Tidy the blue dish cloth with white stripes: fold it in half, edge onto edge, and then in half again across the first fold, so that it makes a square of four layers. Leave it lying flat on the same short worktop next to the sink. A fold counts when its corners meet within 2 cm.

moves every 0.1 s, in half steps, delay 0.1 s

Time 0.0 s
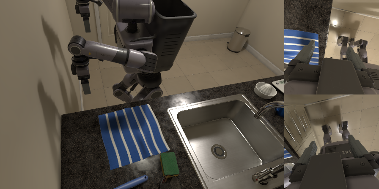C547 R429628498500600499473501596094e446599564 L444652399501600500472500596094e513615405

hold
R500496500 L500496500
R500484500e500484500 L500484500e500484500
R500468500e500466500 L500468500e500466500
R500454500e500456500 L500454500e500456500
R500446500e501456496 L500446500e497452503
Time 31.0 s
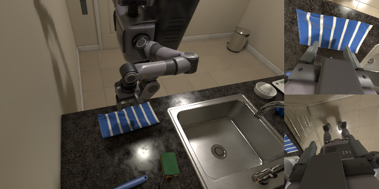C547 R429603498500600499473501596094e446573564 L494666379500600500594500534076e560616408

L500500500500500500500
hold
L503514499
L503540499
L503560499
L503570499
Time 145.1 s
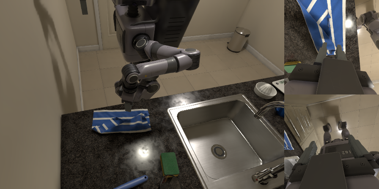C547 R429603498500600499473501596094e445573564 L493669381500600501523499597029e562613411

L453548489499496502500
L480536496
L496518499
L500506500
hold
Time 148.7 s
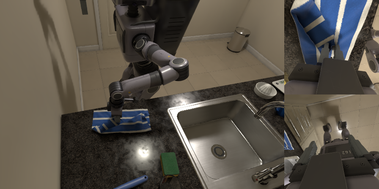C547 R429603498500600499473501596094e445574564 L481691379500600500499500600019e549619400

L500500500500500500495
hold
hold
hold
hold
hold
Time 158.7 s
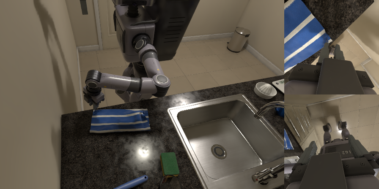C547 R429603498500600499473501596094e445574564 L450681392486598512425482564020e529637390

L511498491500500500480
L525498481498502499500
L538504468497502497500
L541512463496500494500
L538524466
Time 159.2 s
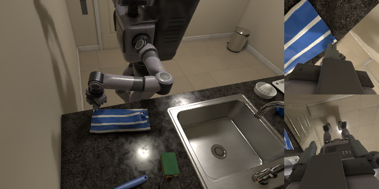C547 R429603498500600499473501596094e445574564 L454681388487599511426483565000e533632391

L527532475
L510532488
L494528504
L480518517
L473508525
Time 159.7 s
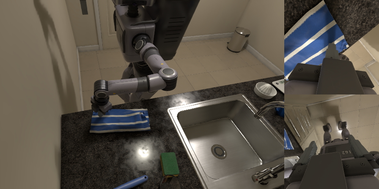C547 R429603498500600499473501596094e445574564 L459688384489599510425485565000e536629393

L467504529
L465502531
L467500529
L470498528
L476494522
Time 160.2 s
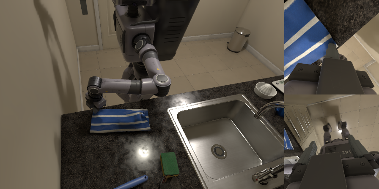C547 R429603498500600499473501596094e445574564 L451690391489599509425486565000e529637390

L485486514
L497468503500506500500
L511450493500516500500
L536444480500530500500
L559448466500544500500
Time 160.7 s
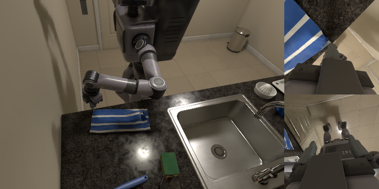C547 R429603498500600499473501596094e445574564 L449683393490599510429486569000e526640390

L584458455500556500500
L602468449498564499500e577432529
L609482447498568499500
L608492451500568500500
L605502454500564500500
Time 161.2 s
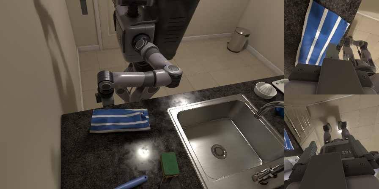C547 R429603499500600499473501596094e445574564 L471673382496599513472486595000e543624396

L603508455498562499500
L594512463498556499500
L582516467498546499500
L557514478498534499500
L536510486498522499500
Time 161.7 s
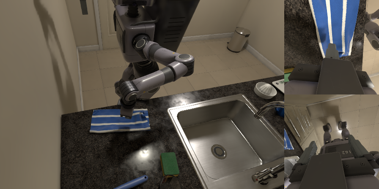C547 R429603498500600499473501596094e445574564 L497675371503599514523486596000e555616405

hold
L505502497
hold
hold
L507520504503506499500
L512540508505512497500
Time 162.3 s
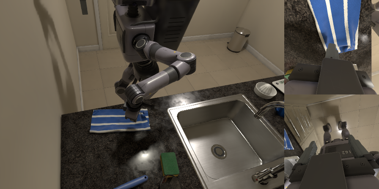C547 R429603498500600499473501596094e445574564 L502676369504599513532487594000e557616406

L515548511505512497500
L517548514504510499500
L519538519503510499500
L522526524503508499500
L524514531503506499500
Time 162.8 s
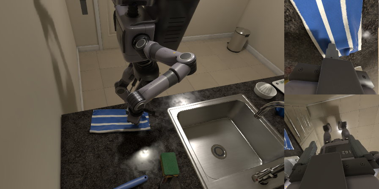C547 R429603498500600499473501596094e445574564 L506688373507598516541482589000e558616407

L524506535
L525502540
L526500544
L527500546
L525500546
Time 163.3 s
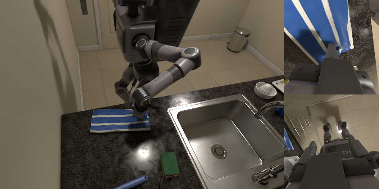C547 R429603498500600499473501596094e445574564 L513690382508598517544481588000e564613414

L523500545
L523502545
L522502543
L521500540
L515496532
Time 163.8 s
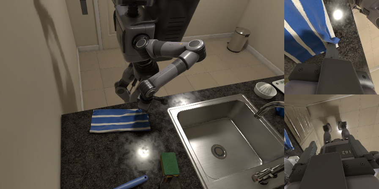C547 R429603498500600499473501596094e445574564 L519690394508598517544481588000e571609423

L512490523
L505472510
L496452494500498500500
L483444469500496500500
L471446447497492501500
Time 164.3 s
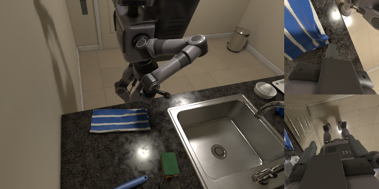C547 R429603498500600499473501596094e445574564 L521684399508598517543482588000e573606429

L465462438497492501500
L469480446497492501500
L481492467497494501500
L494498487
hold
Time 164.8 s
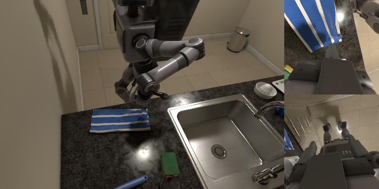C547 R429603498500600499473501596094e445574564 L514675386506599515537484591000e568606421

hold
L480504504497490497500
L455510509494480494500e479502472
L426520516490474491500
L407528521488468490500
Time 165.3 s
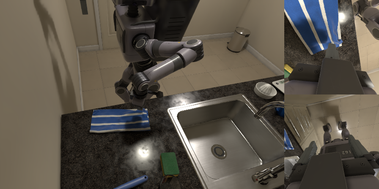C547 R429603498500600499473501596094e445574564 L508677387507599512528486595000e565606418

L406536525489464488500
L419540524489464488500
L450542518493470489500
L484536512495478490500
L515524505497488495500
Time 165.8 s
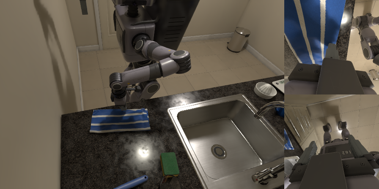C547 R429603498500600499473501596094e445573564 L489687392516599507498494600000e549611403

L537514503
L550506501
L556502503
L558500504
L558500504
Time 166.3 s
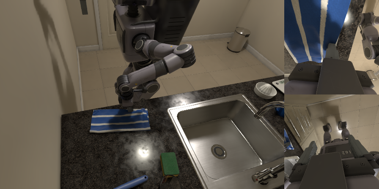C547 R429603498500600499473501596094e445573564 L500690393517598506495495600000e553607407

L558500504
L558500504
L554500503
L552500502
L546500502
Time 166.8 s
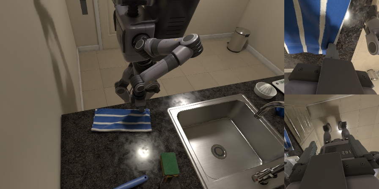C547 R429603498500600499473501596094e445573564 L515690394517598506495494600000e562601419

L539500502
L527494500
L515486500
L501466498499498502500
L485448495499494504500e518510516
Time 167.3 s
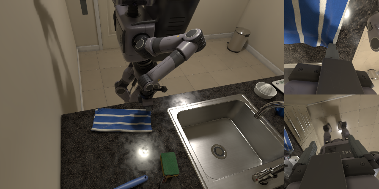C547 R429603498500600499473501596094e445573564 L522687395517598507495494600000e566598426

L463440490499488508500e524540497
L446446485500484513500e514548477
L443462482498484512500e497530470
L452480487499486508500
L473492493500490506500
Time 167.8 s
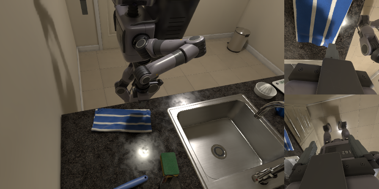C547 R429603498500600499473501596094e445573564 L511674391507600506484495599000e569605424

L490498497
hold
hold
L485500493498500499500
L467500485496498499500
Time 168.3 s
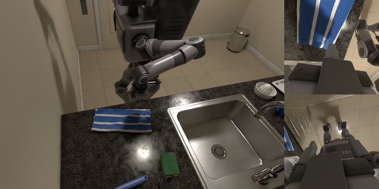C547 R429603498500600499473501596094e445573564 L509674391505600507481495598000e568605422

L438500472494496500500
L412502459493494502500
L401502454494494504500
L399504455494494504500
L399510455496494505500
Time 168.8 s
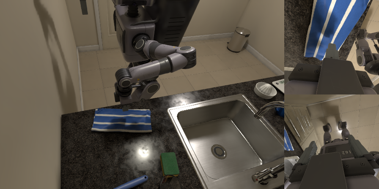C547 R429603498500600499473501596094e445573564 L488674381504600502477499597000e556609408

L401516456
L410520459499496504500
L425522465
L447516475497498503500
L467510485
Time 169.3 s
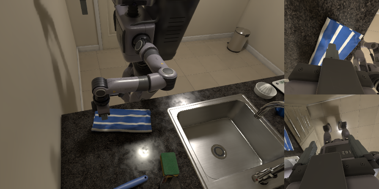C547 R429603498500600499473501596094e445573564 L465679371501600501473499596000e535628392

L483504493
hold
hold
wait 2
L500502500
L498514499
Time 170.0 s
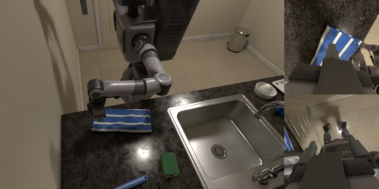C547 R429603498500600499473501596094e445573564 L462680370500600500473500596000e531634391

L494526500
L492534499
L494534500
L496528501
L497520501
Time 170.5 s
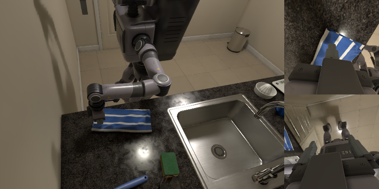C547 R429603498500600499473501596094e445573564 L461687370500600500473500596000e530635391

L500512500
hold
L500502500
L500504500
L501504498500498500500
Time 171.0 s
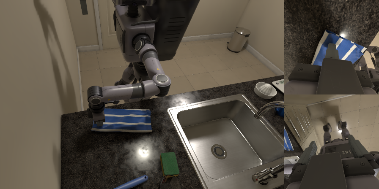C547 R429603498500600499473501596094e445573564 L461690370500600500473500596000e530636391

L500502494500496500500
L500502485500494500500
L502502482500492500500
L502504480500490500500
L501504477499490502500
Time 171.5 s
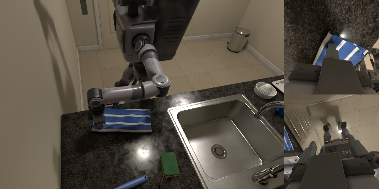C547 R429603498500600499473501596094e445573564 L461690367500600500469500595000e529637390

L501502477499490502500
L503502478500490500500
L502502480500490500500
L502504482500492500500
L500504485500494500500
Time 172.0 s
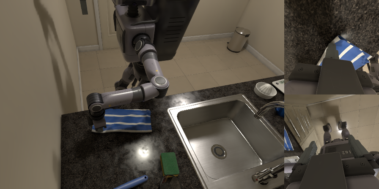C547 R429603498500600499473501596094e445573564 L461691361500600500460500591000e528639390

L501502490500496500500
hold
L501500498500498500500
hold
hold
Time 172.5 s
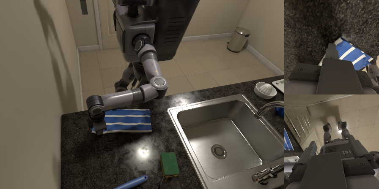C547 R429603498500600499473501596094e445573564 L462692359500600500456500590000e527640390

hold
L499498504
L498494506
L498498508
L497506510
L498512508
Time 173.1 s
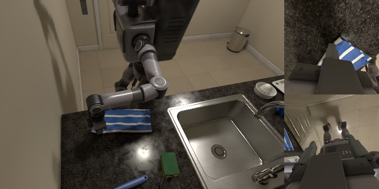C547 R429603498500600499473501596094e445573564 L461691360499600500456500590000e527640390

L499512502
L500512500
hold
L500510500
L500508500
L501506498
L500506494500498500500
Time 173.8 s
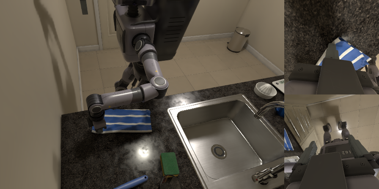C547 R429603499500600499473501596094e445573564 L461692361499600500456500590000e528639390

L500506485500494500500
L502506480500490500500
L503506478500490500500
L501506477500490500500
L502506475500490500500
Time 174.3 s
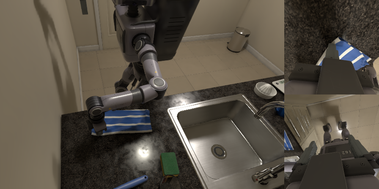C547 R429603499500600499473501596094e445573564 L461692358499600500451500587000e526641390

L502506475500490500500
L504506476501490498500
L503506478501490498500
L501506484498492499500
L500506487
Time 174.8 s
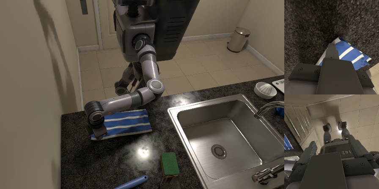C547 R429603499500600499473501596094e445573564 L462692352500600501443499582000e523644390

L500506494500498500500
hold
hold
L503488499
L508468502500504500500
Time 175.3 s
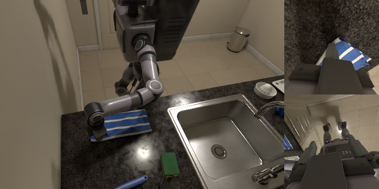C547 R429603499500600499473501596094e445573564 L462692350500600500441499581000e522645390

L529440514501510503500
L555426526503516503500
L578446533505520504500e587386524
L593478538508522502500e593384543
L607496540510522503500e590404554
